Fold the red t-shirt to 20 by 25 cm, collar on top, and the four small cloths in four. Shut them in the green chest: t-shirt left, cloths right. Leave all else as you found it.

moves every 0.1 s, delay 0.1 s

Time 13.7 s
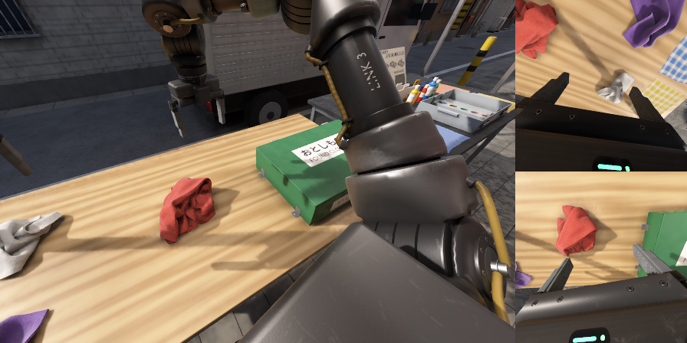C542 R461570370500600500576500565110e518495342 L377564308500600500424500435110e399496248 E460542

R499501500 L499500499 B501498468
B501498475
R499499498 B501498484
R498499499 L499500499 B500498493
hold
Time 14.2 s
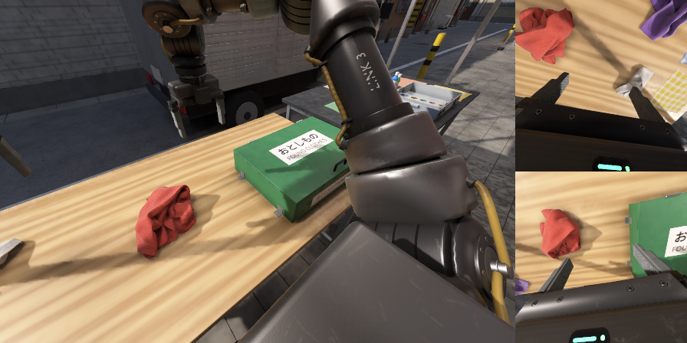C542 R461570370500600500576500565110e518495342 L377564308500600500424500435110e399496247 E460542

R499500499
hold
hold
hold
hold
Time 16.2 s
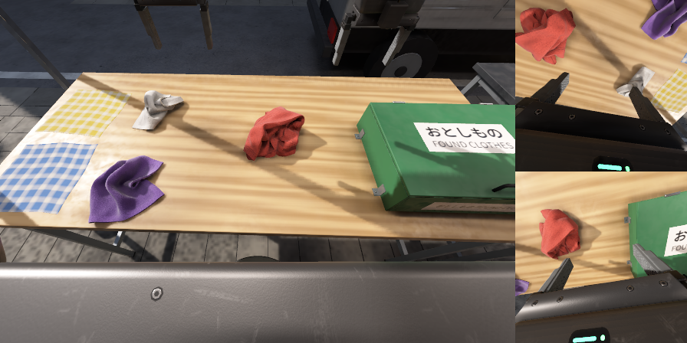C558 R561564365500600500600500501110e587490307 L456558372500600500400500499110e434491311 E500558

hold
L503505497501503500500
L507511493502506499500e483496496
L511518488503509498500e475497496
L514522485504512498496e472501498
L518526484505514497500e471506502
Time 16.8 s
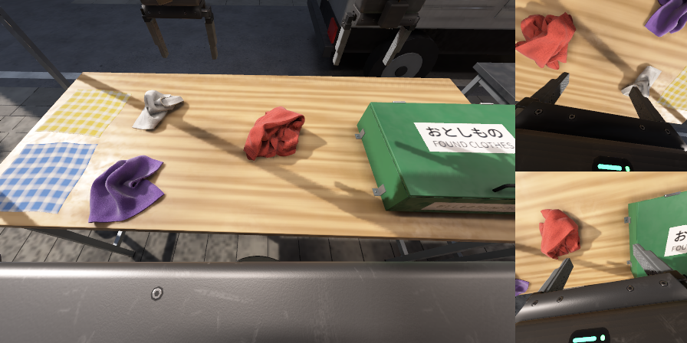C558 R561564365500600500600500501110e587490307 L459563368501600503400501509110e429490310 E500558

L520529483505515497494e474508503
L520530482505515497500e478510504
L520529482506515497500e483511504
L519529482506516496500e486512505
L519529482505516497497
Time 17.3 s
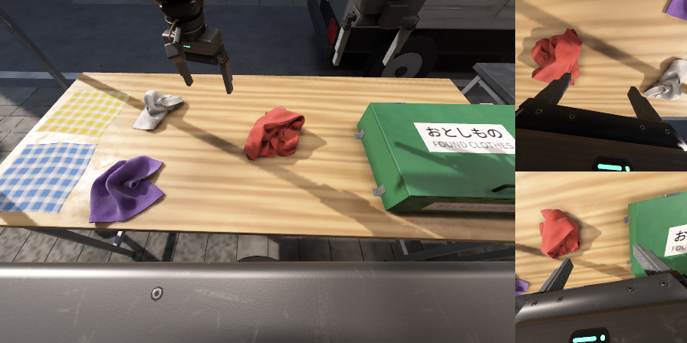C558 R561564365500600500600500501110e587490307 L469578360508599512406503535104e417494312 E500558

L519529482505515497500
L520530482505515497500
L520530482505516497500
L519529482505516497496
L519530481505516497500
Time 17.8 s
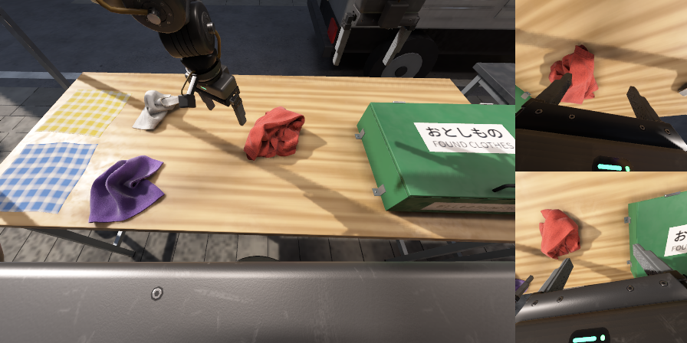C558 R561564365500600500600500501110e587490307 L479593351517597517420503560097e414501316 E500558

L519529482505515497500e505515510
L518526484505514497500
L515522486505512498500
L512517489503509498500
L508512493502506498497
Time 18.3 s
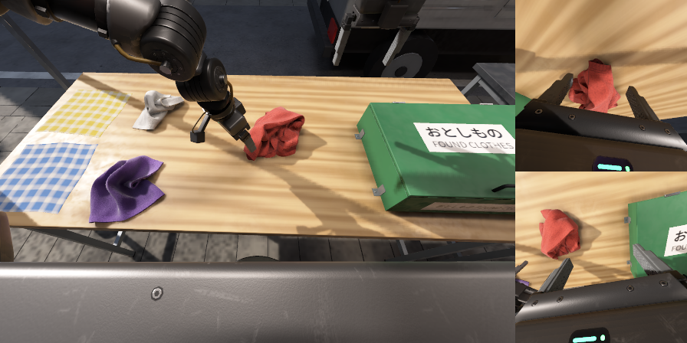C558 R561564365500600500600500501110e587490308 L488607342525595521437500577097e417510321 E500558

L504506496501503499497
L501502498501501500497
hold
L500500500500500500500
hold
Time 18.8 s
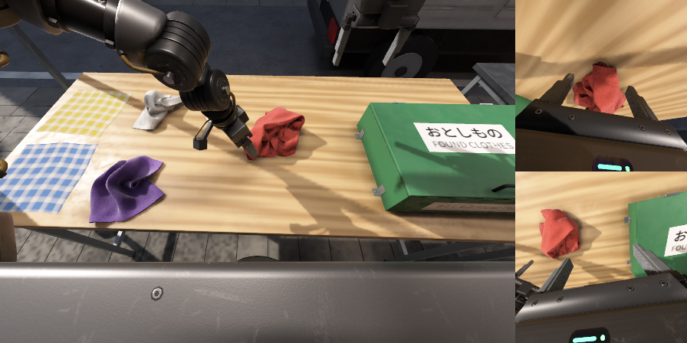C558 R561564365500600500600500501110e587490308 L489609341527594521440500580094e418512322 E500558

hold
hold
L503512502
L507525505
L509533506e513524511
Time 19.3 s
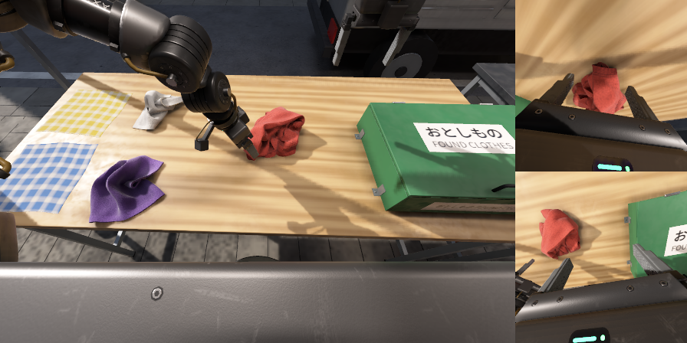C558 R561564365500600500600500501110e587490308 L490612342527594521440500580094e418513323 E500558

L508530507e512521509
L505519503
L501507501500500500500
hold
hold
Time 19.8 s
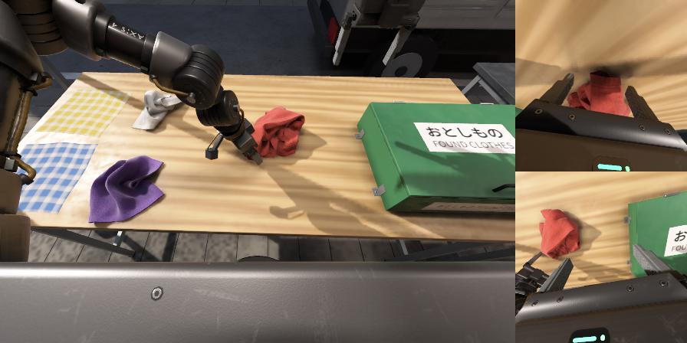C558 R561564365500600500600500501110e587490307 L493622344527594520440500580094e423522327 E500558

L500500500
L501501500
L501503500
L501505501
L501506501
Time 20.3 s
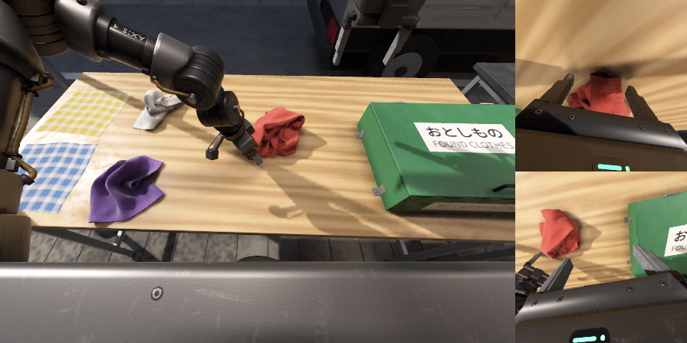C558 R561564365500600500600500501110e587490307 L493623344527594520440500580094e423523327 E500558

L501506501
L502506500
L502506500
L501505501
L501505501
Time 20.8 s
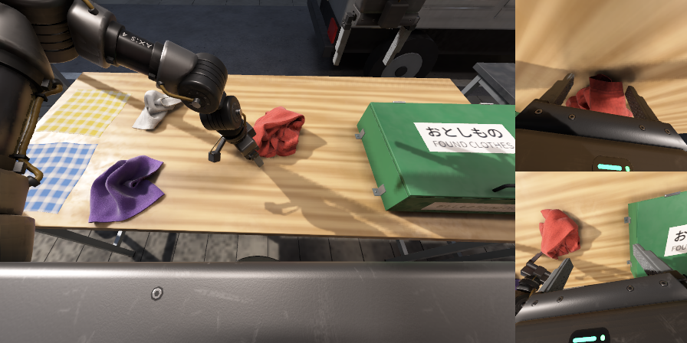C558 R561564365500600500600500501110e587490307 L494626344527594520440500580094e424525328 E500558

L501505501
L501506501
L501505501
hold
hold
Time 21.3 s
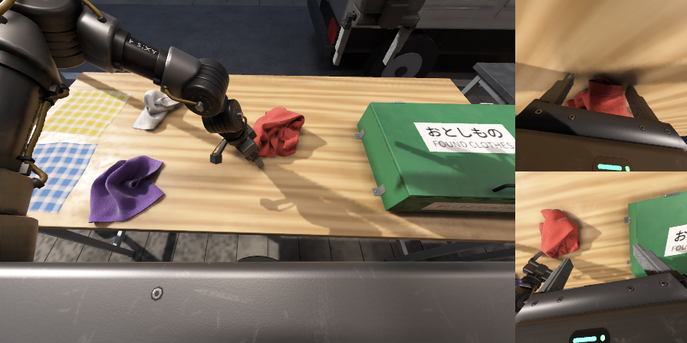C558 R561564365500600500600500501110e587490307 L494629345527594520440500580094e425528328 E500558

hold
hold
L501502500
L501503501
L500500500
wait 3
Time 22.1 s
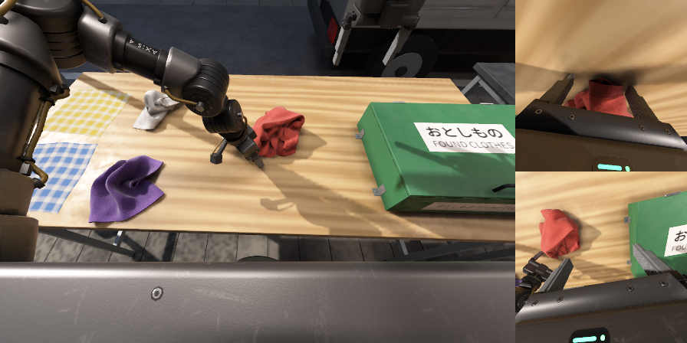C558 R561564365500600500600500501110e587490307 L494629345527594520440500580094e425528328 E500558

hold
hold
L502499502500501500481
L504499504500501499460
L504499504500500499460
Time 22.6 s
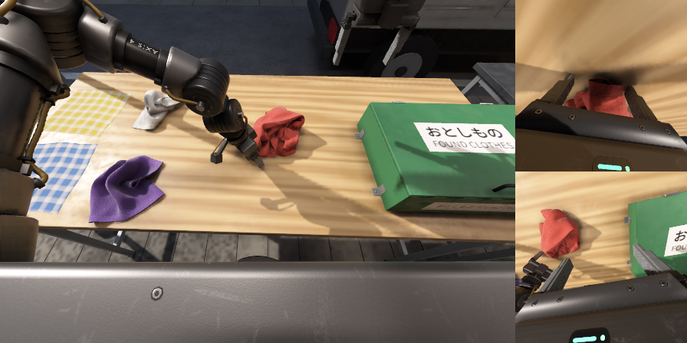C558 R561564365500600500600500501110e587490307 L495629345527594520441500580084e425528329 E500558

L502500502500500500473
hold
hold
hold
L500500500500500500490
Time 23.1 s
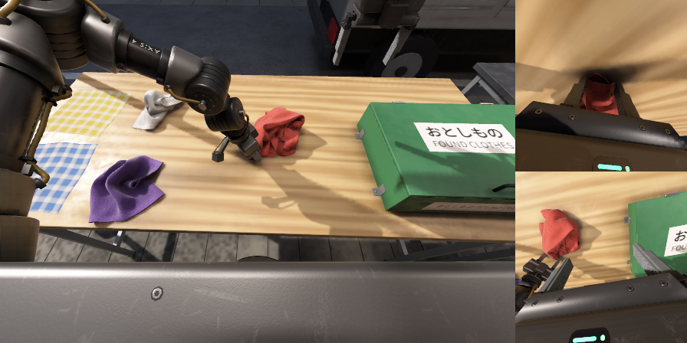C558 R561564365500600500600500501110e587490307 L496629346528594520441500581050e425528329 E500558

L500500500500500500490
L500500500500500500490
L500499499500500500490
L500499499500500500493
hold
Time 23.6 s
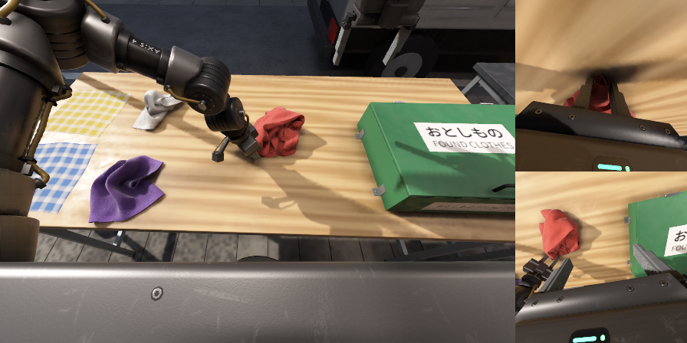C558 R561564365500600500600500501110e587490307 L496628346528594520441500581030e425528329 E500558

hold
hold
L500500500500500500490
L500500500500500500490
L500500500500500500493
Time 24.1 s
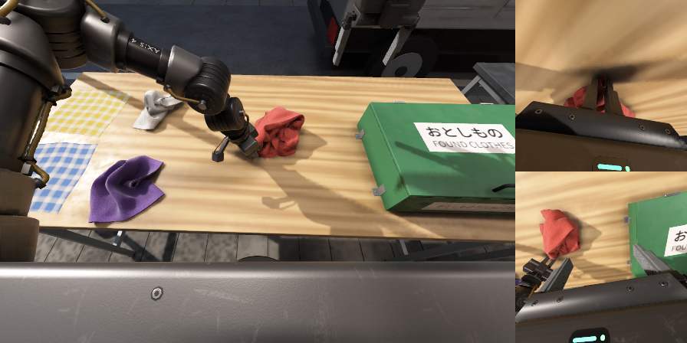C558 R561564365500600500600500501110e587490307 L496628346528594520441500581013e425528329 E500558

L500500500500500500493
hold
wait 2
L500500500500500500490
hold
hold
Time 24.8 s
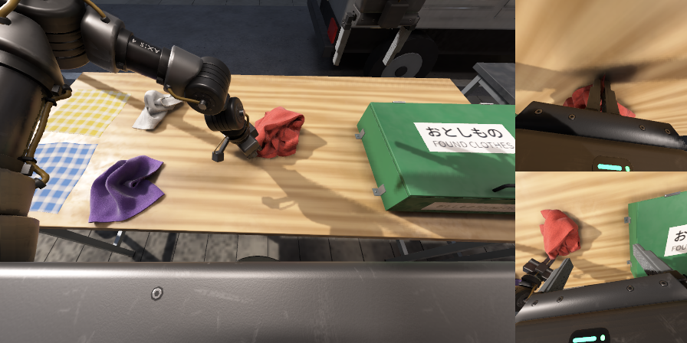C558 R561564365500600500600500501110e587490307 L496628346528594520441500580005e425528329 E500558

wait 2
L501492501
L503482503
L506471506
L507465507
L509458508e504469490
L509454509e505467488
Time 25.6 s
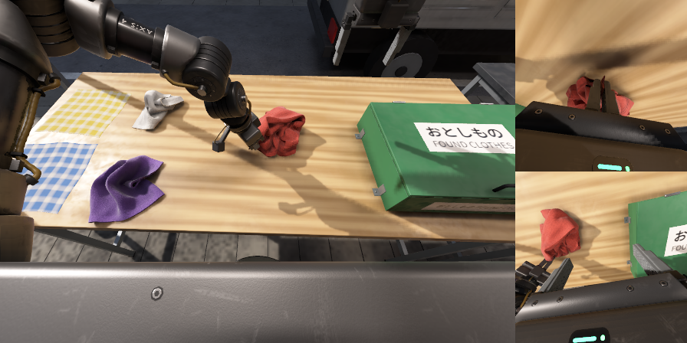C558 R561564365500600500600500501110e587490307 L498618348528594520441500580005e426522327 E500558

L508452509e504469488
L507453508e502472488
L506453508e501472487
L504453506e501473485
L503453505501500499500e499474485
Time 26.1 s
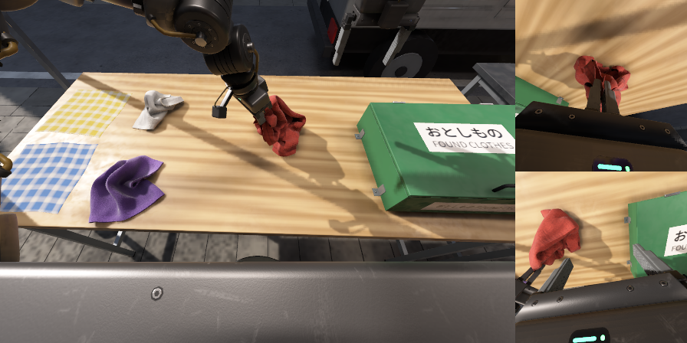C558 R561564365500600500600500501110e587490307 L501595352528594520441500581005e427506321 E500558

L502453503e496475484
L501452502502501497500e491477484
L500453502503501495500e486481484
L499452502504501493500e482482484
L499452502504502493500e483483484
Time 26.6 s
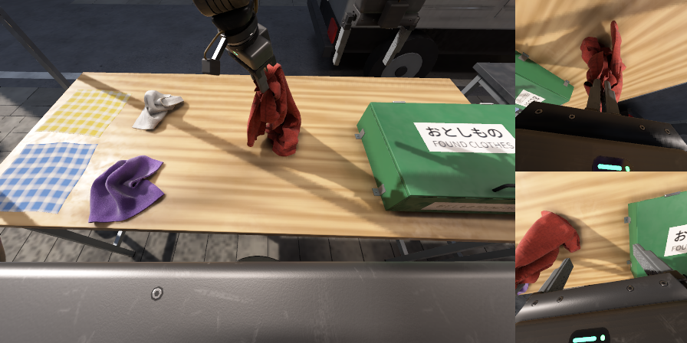C558 R561564365500600500600500501110e586490307 L502571354532592522441500581005e424494313 E500558

L499451502504502493500
L499451502504502493500
L499452501504502494500
L498451501505502494500
L498451502505501493500e489486483
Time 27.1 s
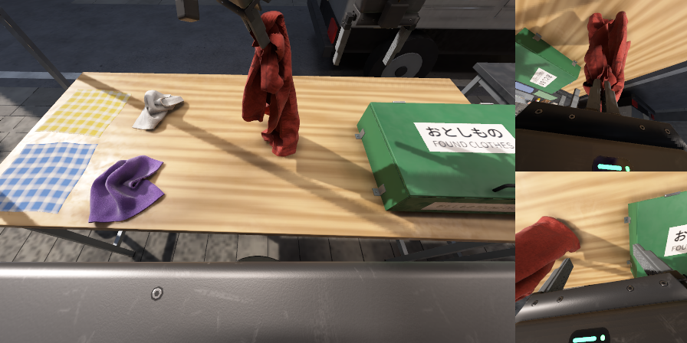C558 R561564365500600500600500501110e587490307 L502546355543586527444501583005e416486305 E500558

L497452501504501493500e490487483
L497451501504502493500e491488484
L497452501504502494500
L496451502504502494500
L496451501504502493500
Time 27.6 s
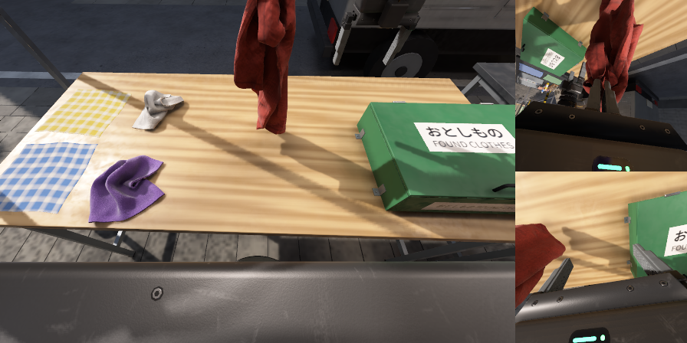C558 R561564365500600500600500501110e587490307 L500521356553578532447501585005e412480297 E500558

L495450501505502493500
L494451500505501493500
L493450501504501493500e499489485
L493451501504502493500
L492450501504502494500
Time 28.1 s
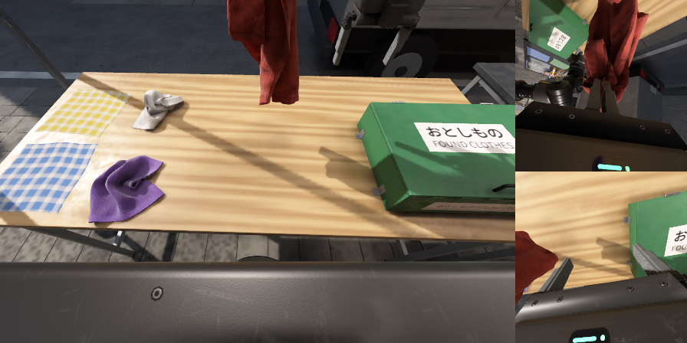C558 R561564365500600500600500501110e587490307 L498496356563569536449501586005e410475290 E500558

L491451500504502494500
L492454500504501494500
L493462500504501495500
L494470500503501496500
L495479501502501497500
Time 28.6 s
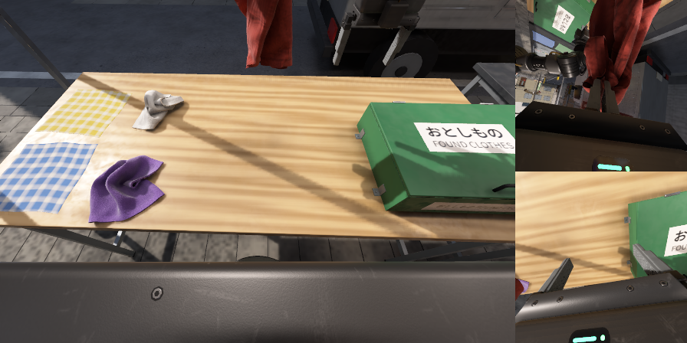C558 R561564365500600500600500501110e587490307 L493473356570560539452500588005e413471285 E500558

L498489501
hold
hold
L500500499
hold
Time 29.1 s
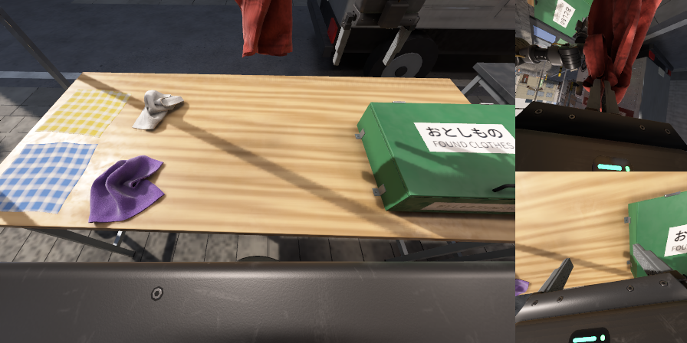C558 R561564365500600500600500501110e587490307 L492467357572558539452500588005e415470283 E500558

hold
E500499
E500483
E500454
E500421
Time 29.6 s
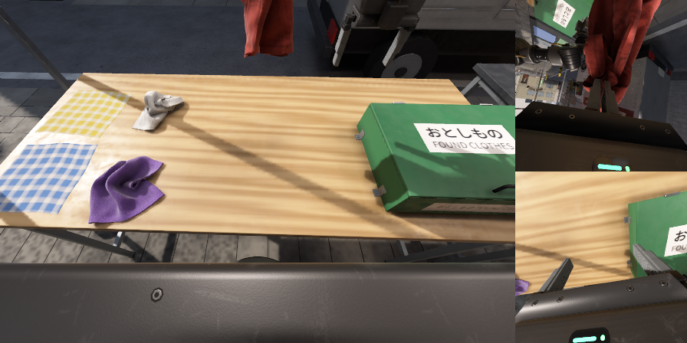C557 R561564365500600500600500501110e587490307 L492467356572558539452500588005e415470283 E500557

E500398
E500393
E500411
E500443
hold
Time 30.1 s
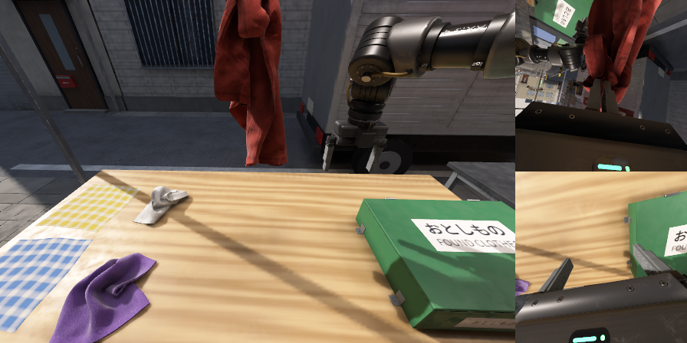C531 R561574360500600500600500501110e587500302 L492477352572558539453500588005e415480279 E500531

hold
hold
hold
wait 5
E500497
E500483
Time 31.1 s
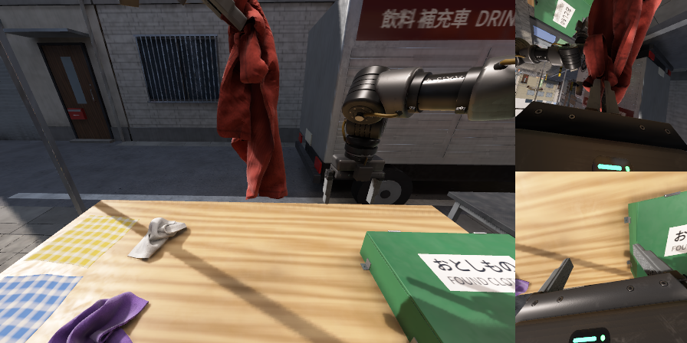C525 R561576360500600500600500501110e587502302 L493479351572558539453500588005e415482279 E500525

E500464
E500452
E500460
hold
hold
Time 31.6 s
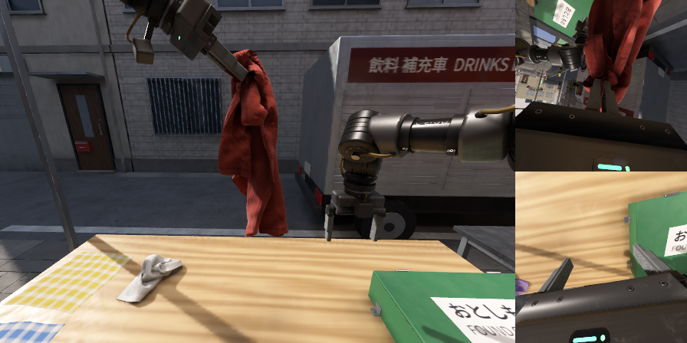C515 R561580360500600500600500501110e587506302 L493483351572558539453500588005e415486279 E500515

hold
hold
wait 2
R499499498502498501500
R498497496504496502497
R498495493507494504500
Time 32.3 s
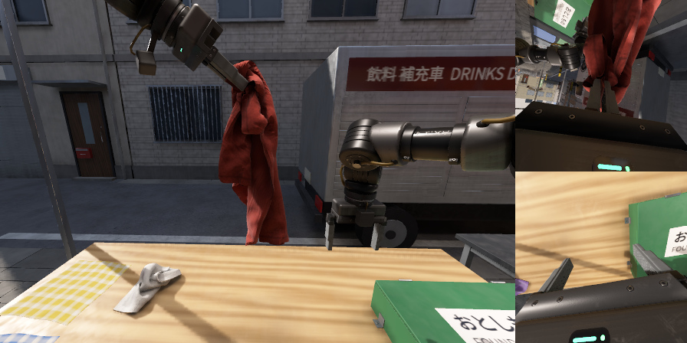C514 R561581359499600501600501502110e588506301 L493484351572558539453500588005e415486278 E500514

R497494491509492505500
R496494489510490506497
R496493488510489507495
R496493489511489507500
R495493489511489507500
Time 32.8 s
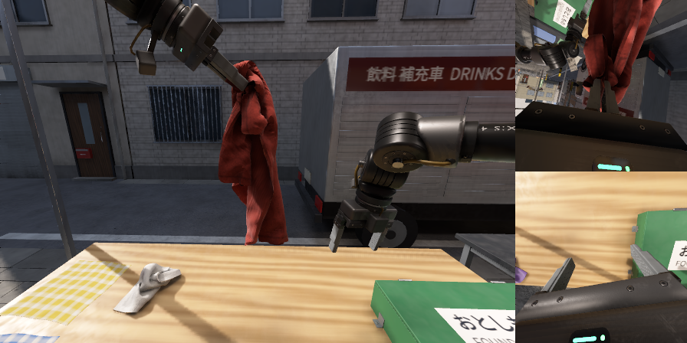C514 R559578355488598516598509519102e603506294 L493484351572558539453500588005e415486279 E500514

R495493489511490507500
R495492488511490507495
R496493488511490507500
R496493489511489507500
R496493489511489506500e526511481
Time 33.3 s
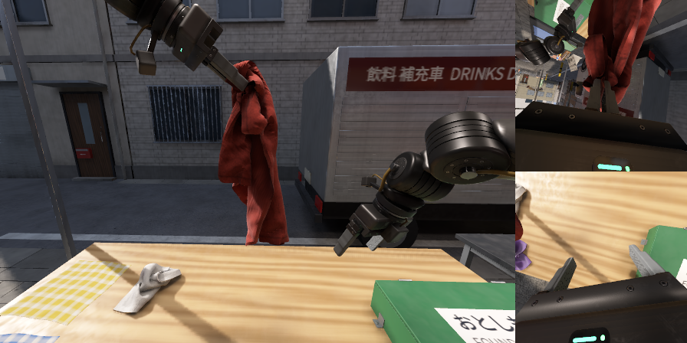C514 R557574349473591532591514538097e620510284 L493484351572558539453500588005e415486279 E500514

R496493489511489506495e525512482
R495493489511489507500e525515482
R495493489511489507500
R495493489511489507500
R496493489511490507495
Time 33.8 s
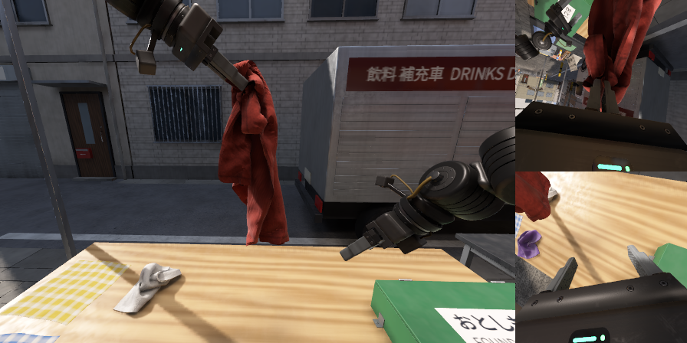C514 R555570343456579542580514558092e633517275 L493484351572558539453500588005e415486279 E500514

R496494489511490506500
R496493489511489506500
R495493488511489507500
R496494489511489507496
R496494489511489506500
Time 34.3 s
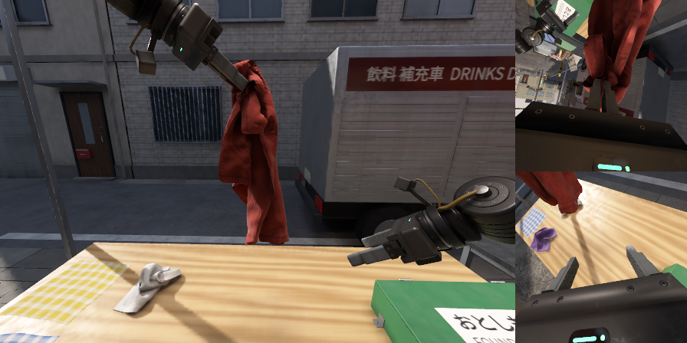C514 R552567338439564546567510574083e643528268 L493484351572558539453500588005e415486279 E500514

R496493489511489506500
R495494490510490506500
R496495491508492506497
R497496493506494504500
R498497495504495503500
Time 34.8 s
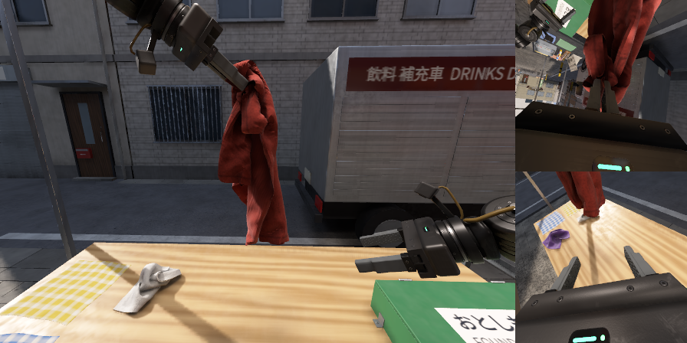C514 R550564333426550545553502585080e650539262 L493484351572558539453500588005e415486279 E500514

hold
R500499499501499501500
hold
hold
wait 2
L500500500500500499500
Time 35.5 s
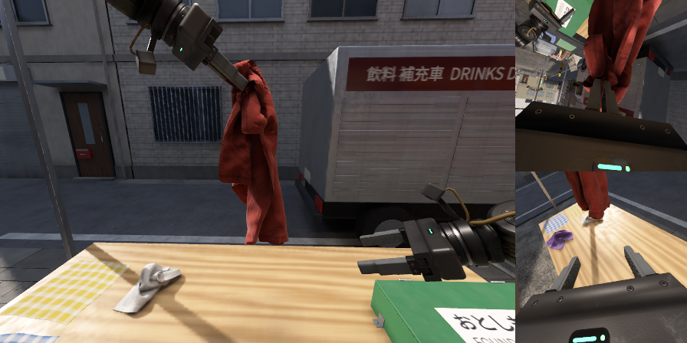C514 R550563332423547544550500587080e651541261 L493484351572558539453500588005e415486279 E500514

L500500500501501500500
L499501500503503501500
L499501500505505503500
L499502500507507505500
L499503500508509506500
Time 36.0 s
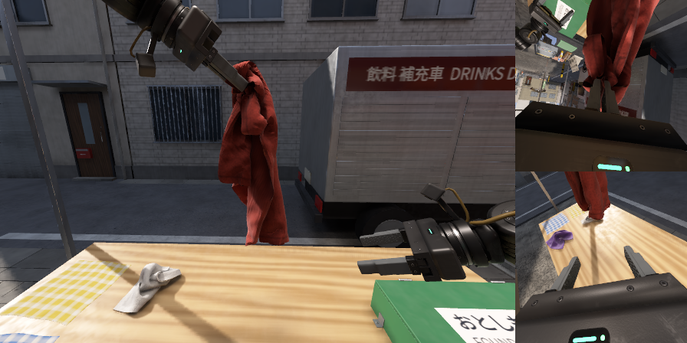C514 R550564332423547544550500587080e651541261 L493484351572557538456496590005e414487279 E500514

L498504501510510507500
L498504501511511508500
R499500500 L498504501511512508500
L498504501511512508500
L498505501511512507500
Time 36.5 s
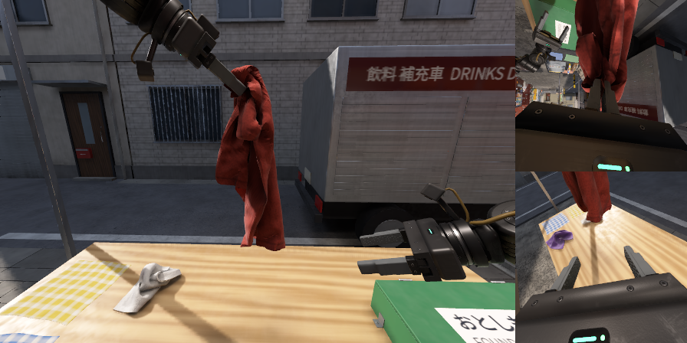C514 R550563332423547544550500587080e651541261 L492486352572560535474476594005e416486278 E500514

L498504501511512507500
L498504501510511507500
L498504500511511508500
L499504500511511508500
L499504500511512508500
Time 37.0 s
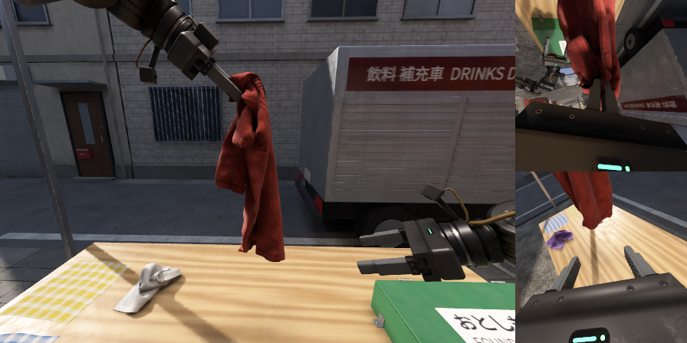C514 R550564332423547544550500587080e651541261 L491489352570564532498457590005e416485277 E500514

L498504501511512508500
L498504501511512508500
L498504501511511507500
L498504501511511507500
L498504501511511508500
